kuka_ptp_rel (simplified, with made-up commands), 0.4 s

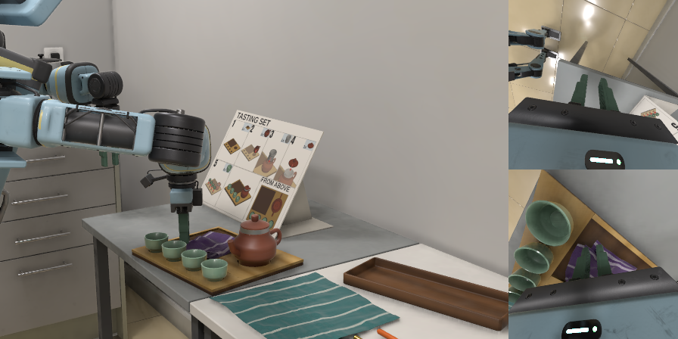R joints 107 37 -102 104 -101 79 -80, 468 -177 29, -1 -6 -100, 51 86 -6, 13. L joints 106 51 -84 118 86 -92 -16, 438 217 136, 0 -2 -100, 99 12 0, 22. Torso joints 428. Base. Camera -211 -1598 579, 51 83 -24, 85 -52 0

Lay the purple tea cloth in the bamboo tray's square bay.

R: PTP_REL {A1 4.28, A2 1.75, A3 2.41, A4 2.21, A5 4.52, A6 3.85, A7 -0.80}
R: GRIP(25.1)
L: PTP_REL {A1 0.14, A2 0.02, A3 0.09, A4 0.02, A5 0.09, A6 -0.10, A7 0.00}
